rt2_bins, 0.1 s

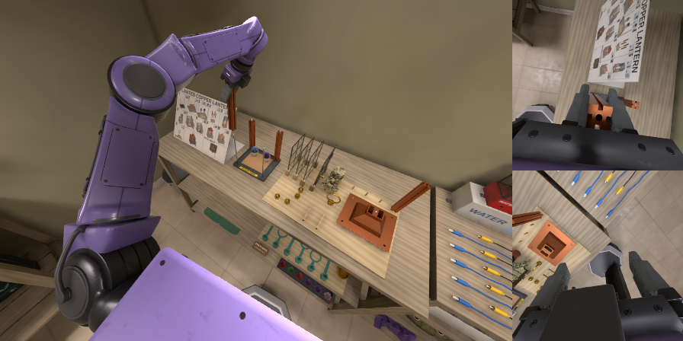R 461 -479 401, 0 0 -100, -71 -71 0, 94. L 637 404 386, 3 49 -87, 99 -14 -4, 28. Base. Head 26 50. Camera 119 34 694, 58 28 -77, 44 -90 0

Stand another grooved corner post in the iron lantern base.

0 128 128 128 128 128 128 0 128 128 126 128 128 128 255 128 128 128 128 128
